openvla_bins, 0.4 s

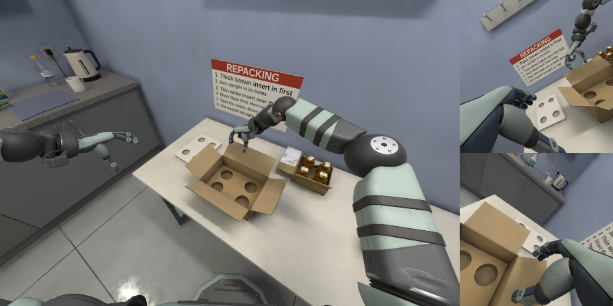R 35 -32 650, -14 78 61, -68 -52 51, 64, tips 13 2 105, 20 77 105, 5 80 105, -8 34 55. L -320 5 477, 42 56 71, -36 82 -44, 81, tips 13 10 103, 18 -89 104, 3 -89 105, -11 -90 102. Base. Head 2 46. Camera 647, 0 -69 -72

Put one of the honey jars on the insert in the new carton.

200 138 126 126 127 130 160 129 131 128 128 128 128 128 126 128 128 128 128 128 128 128 128 128 128 255 128 128 128 128 128 128 128 128 128 128 128 128 128 128 128 128 128
